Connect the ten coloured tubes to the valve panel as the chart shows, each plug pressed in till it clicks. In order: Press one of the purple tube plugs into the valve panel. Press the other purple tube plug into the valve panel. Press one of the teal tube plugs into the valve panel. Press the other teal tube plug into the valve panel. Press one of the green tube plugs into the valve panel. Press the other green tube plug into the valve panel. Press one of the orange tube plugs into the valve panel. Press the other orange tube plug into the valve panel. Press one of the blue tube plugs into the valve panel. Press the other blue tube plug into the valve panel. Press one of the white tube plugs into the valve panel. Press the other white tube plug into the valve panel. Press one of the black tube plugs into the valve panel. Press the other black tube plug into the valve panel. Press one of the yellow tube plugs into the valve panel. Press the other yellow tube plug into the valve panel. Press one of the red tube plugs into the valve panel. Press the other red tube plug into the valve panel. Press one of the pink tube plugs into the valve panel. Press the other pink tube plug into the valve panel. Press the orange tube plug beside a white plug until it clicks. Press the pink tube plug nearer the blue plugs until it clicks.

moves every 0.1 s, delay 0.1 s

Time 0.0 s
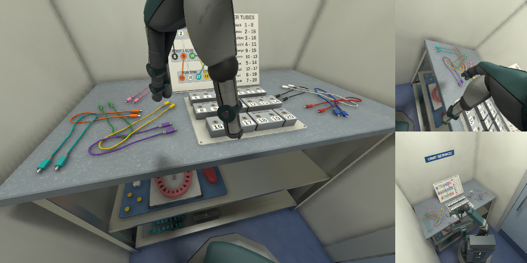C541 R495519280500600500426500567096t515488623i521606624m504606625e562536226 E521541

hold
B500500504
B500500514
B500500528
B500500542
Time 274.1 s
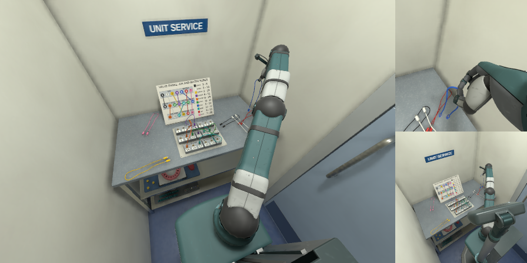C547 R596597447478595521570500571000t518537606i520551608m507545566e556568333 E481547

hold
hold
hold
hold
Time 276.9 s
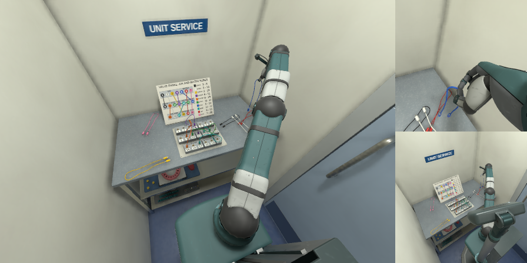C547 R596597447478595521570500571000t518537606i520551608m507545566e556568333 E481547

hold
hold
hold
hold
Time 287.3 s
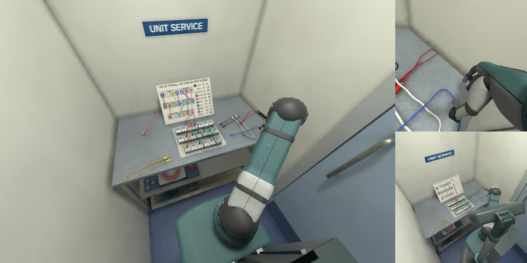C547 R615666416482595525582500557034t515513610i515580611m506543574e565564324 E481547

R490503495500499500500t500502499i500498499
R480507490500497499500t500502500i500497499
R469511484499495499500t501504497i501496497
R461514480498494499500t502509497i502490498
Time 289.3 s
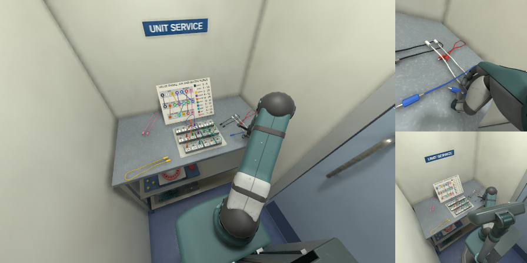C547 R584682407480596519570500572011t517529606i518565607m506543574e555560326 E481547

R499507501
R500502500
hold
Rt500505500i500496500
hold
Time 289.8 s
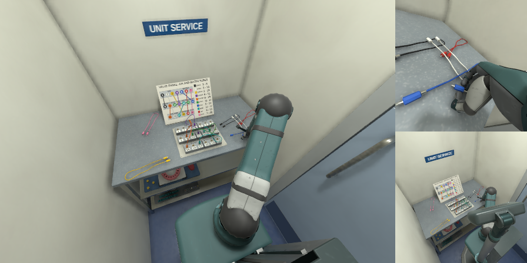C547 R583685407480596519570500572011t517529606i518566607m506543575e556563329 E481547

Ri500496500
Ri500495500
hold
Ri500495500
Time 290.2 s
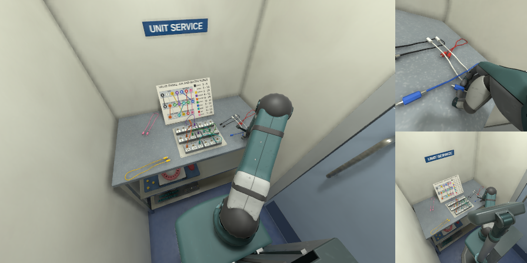C547 R583685407480596519570500572004t517534606i518562608m506543574e556563329 E481547

Rt500496500i500495500
Rt500499500i500499500
Rt501503499i501497498m500500498
Rt501507498i501495497m501500497
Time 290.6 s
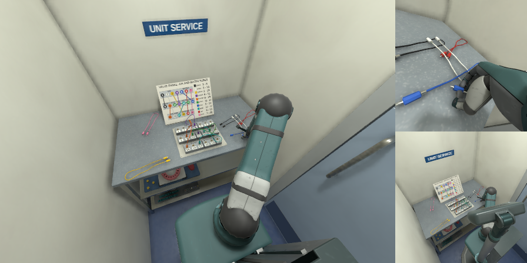C547 R583685407480596519570500572004t517531606i518558608m506543574e556563328 E481547

Rt501507497i501494497
Rm500500497
Rt500506497i501494497m500500497
Rm500500497
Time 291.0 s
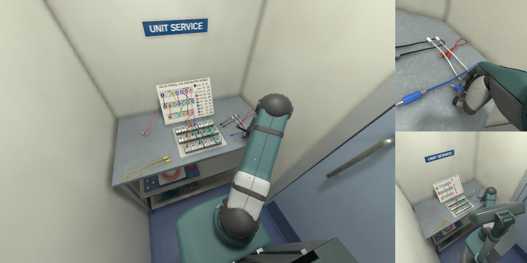C547 R583685407480596519570500572001t518534606i519557607m507543571e556563329 E481547

Rm500500497
R500495500t501508496i502492496m500500497
R500482500t501510495i502490495m500500497
R499466500500499500500m500500497
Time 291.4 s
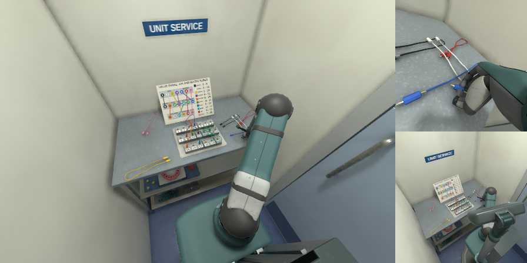C547 R583685407480596519570500572000t518535606i519557607m507543568e556562328 E481547

R496451501500497498500t500511495m500500497
R490442503499492495500m500501498
R481440506498485491500i502490494m500501498
R473442508498478486500
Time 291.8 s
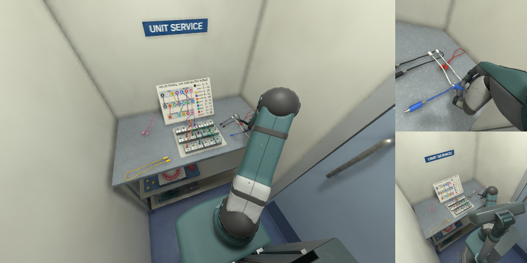C547 R582666407483597518566498575000t518535606i519557608m507543564e551552319 E481547

R466445510498473482500
R461448511498470480500
R458452512498468478500
R455460512499467477500
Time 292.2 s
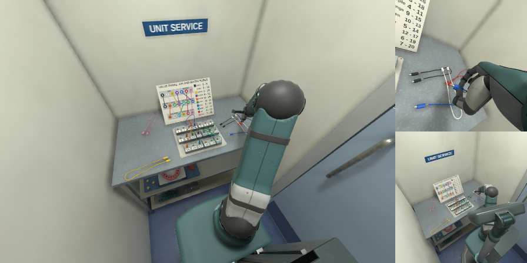C547 R570643411502599513533488594000t518535606i520557608m507544563e542542308 E481547

R453473512500466475500
R452485511501466474500
R452496511502466473500
R453504511503467473500
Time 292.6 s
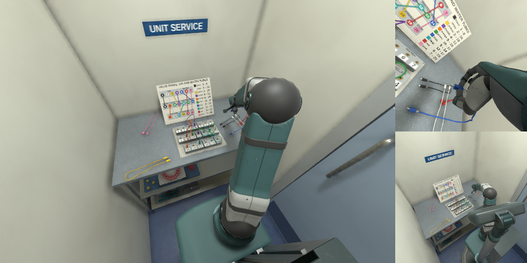C547 R553630415530593520480486597000t518535606i520557608m507544563e534539303 E481547

R455516509504469473500
R462528507504474478500
R476540505502484486500
R488547503501493494500
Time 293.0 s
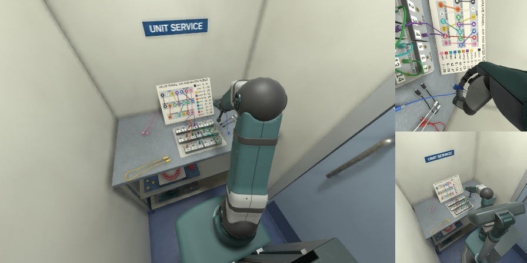C547 R536635420549577542438497578000t518535606i520557608m507544563e530541307 E481547

R495550501
R498547499
R499538499
R499526500
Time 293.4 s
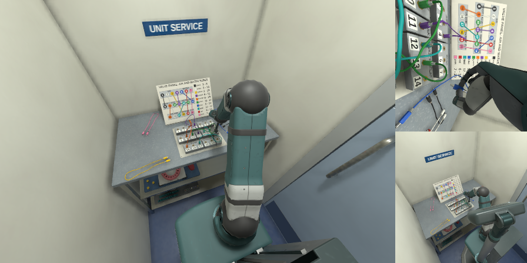C547 R533655421550574545433500574000t518535606i520557608m507544563e529548319 E481547

R499513500
hold
Rt501511495m500501500
hold
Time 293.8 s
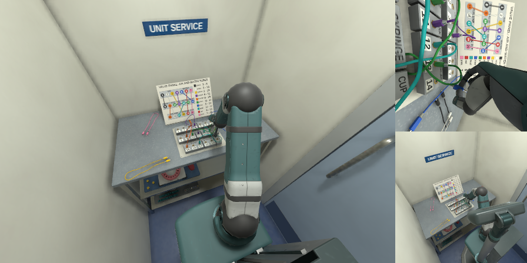C547 R533662421550574546433500574000t518535606i520557608m507544563e529551323 E481547

hold
hold
R499509499
R499517498t502509495i500491495
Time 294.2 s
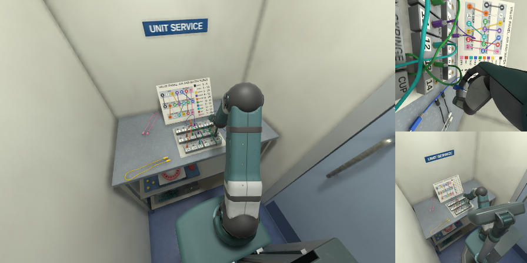C547 R533662421550574546433500574001t518535606i520557608m507545563e529551323 E481547

R499521499t502508496
R499518498i500492496
R501512492t501507496i501493496
R504507486i501493496
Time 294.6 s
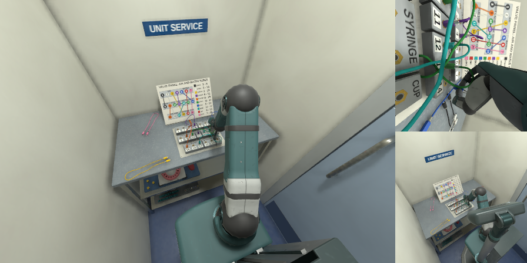C547 R533669420550574546433500574001t519535606i519557608m507545563e528555327 E481547

R504503488t499507497
R502501494
R498500508
R494500520500499500500
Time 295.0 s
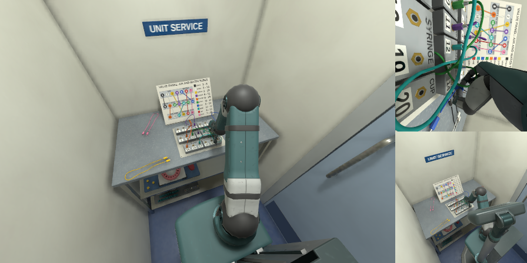C547 R534671416550573545433500574001t519535606i519557608m507545563e529555327 E481547

R491500527500498500500
R491500525
R496498511
R501497494
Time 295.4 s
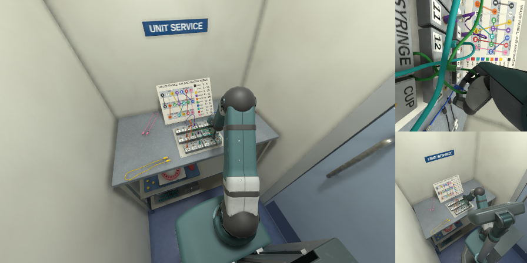C547 R531671425549574546432500573001t518535606i519557608m507545563e528558330 E481547

R504496484
R505497483500501500500
R504498490
hold
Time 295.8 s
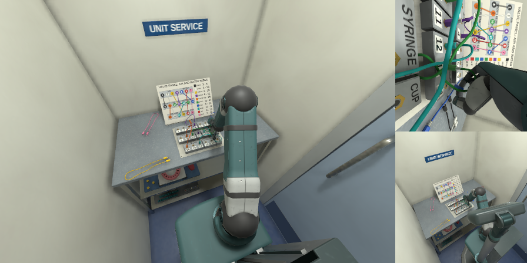C547 R532670421550573546432500574001t518535606i519557608m507545563e528556328 E481547

hold
hold
R500500499505499498500
R499501498510498497500
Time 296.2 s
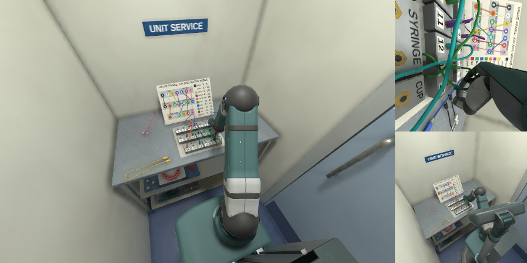C547 R533670420550573546432500574001t518535606i519557608m507545563e528556328 E481547

R499503497510497497500
R500505498508498497500
R500505499
R500506500
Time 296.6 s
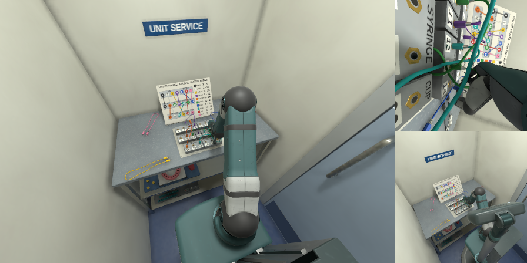C547 R532671420551564557430493571001t518535606i519557608m507545563e528558330 E481547

hold
R500502499
R499501498498502503500
R498500497495503506500
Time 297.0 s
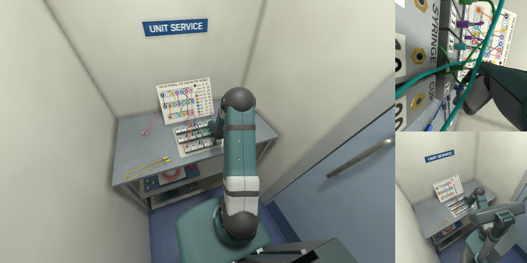C547 R532672420551565557430493571001t518535606i519557608m507545563e528559331 E481547

R497500496493504507500
R497500496493504507500
R497500496493505507500
R497501496494505507500
